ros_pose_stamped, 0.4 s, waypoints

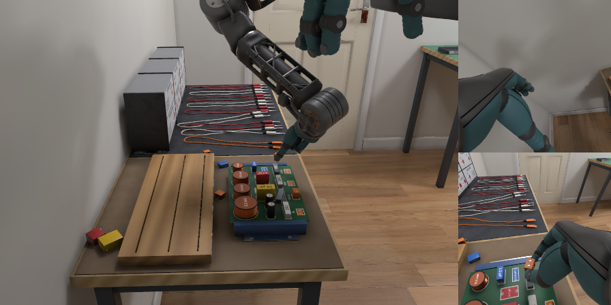R 224 -208 77, 38 -35 -86, -77 -63 -8, 7, tips 16 32 124, 16 62 125, 7 45 63, -11 43 56. L 449 242 459, 0 0 -100, -100 0 0, 96, tips 15 12 123, 21 -106 124, 4 -106 125, -13 -107 122. Base. Camera 702 497 514, -38 -81 -45, -90 43 -1
right_pose: {position: {x: 0.2241, y: -0.2077, z: 0.0774}, orientation: {x: 0.867, y: -0.420, z: 0.255, w: 0.079}}
right_gripper: {position: 0.0070}
right_thumb: {thumb_x: 0.0160, thumb_y: 0.0316, thumb_z: 0.1236}
right_index: {index_x: 0.0157, index_y: 0.0624, index_z: 0.1251}
right_middle: {middle_x: 0.0068, middle_y: 0.0448, middle_z: 0.0631}
right_ring: {ring_x: -0.0107, ring_y: 0.0428, ring_z: 0.0557}
left_pose: {position: {x: 0.4486, y: 0.2425, z: 0.4591}, orientation: {x: 0.707, y: -0.707, z: 0.000, w: 0.000}}
left_gripper: {position: 0.0960}
left_thumb: {thumb_x: 0.0151, thumb_y: 0.0120, thumb_z: 0.1231}
left_index: {index_x: 0.0211, index_y: -0.1057, index_z: 0.1242}
left_middle: {middle_x: 0.0040, middle_y: -0.1062, middle_z: 0.1253}
left_ring: {ring_x: -0.0125, ring_y: -0.1069, ring_z: 0.1215}
base: {forward: 0.0000, left: 0.0000, turn_left: 0.000}

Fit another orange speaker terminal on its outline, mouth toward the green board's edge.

right_pose: {position: {x: 0.2059, y: -0.2020, z: 0.0767}, orientation: {x: 0.910, y: -0.275, z: 0.300, w: 0.077}}
right_gripper: {position: 0.0000}
right_thumb: {thumb_x: 0.0174, thumb_y: 0.0434, thumb_z: 0.1198}
right_index: {index_x: 0.0175, index_y: 0.0503, index_z: 0.1214}
right_ring: {ring_x: -0.0108, ring_y: 0.0428, ring_z: 0.0557}
left_pose: {position: {x: 0.4487, y: 0.2425, z: 0.4593}, orientation: {x: 0.707, y: -0.707, z: 0.000, w: 0.000}}
base: {forward: 0.0001, left: 0.0001, turn_left: 0.000}
